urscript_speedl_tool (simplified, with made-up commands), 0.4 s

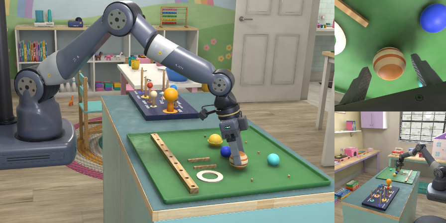R 224 477 1164, 29 95 -8, 27 0 96, 70. Base. Camera 523, 1 29 96, 100 -3 0

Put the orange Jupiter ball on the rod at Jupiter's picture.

speedl(in_tool([0.010, 0.000, 0.030, 0.00, 0.00, 0.00]), a=5)
rq_move(93)
set_base([0.000, 0.000, 0.000])
